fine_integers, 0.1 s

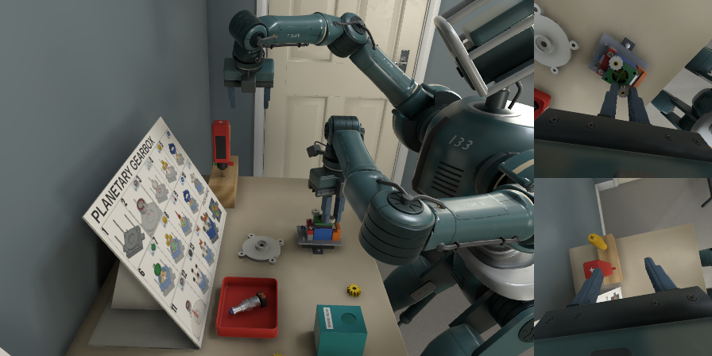R 526 -198 285, -5 -50 -87, -100 8 1, 70. L 348 11 82, 0 0 -100, -97 -24 0, 18. Base. Camera 577 743 576, -9 -88 -47, -100 9 3
52619,-19778,28522,18414,-19876,4799,6981,34765,1095,8239,-24679,19383,2,1798,0,0,0

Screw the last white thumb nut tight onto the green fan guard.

52626,-19800,28512,18414,-19877,4796,6981,34766,1095,8039,-27441,15225,10,2798,0,-5,0
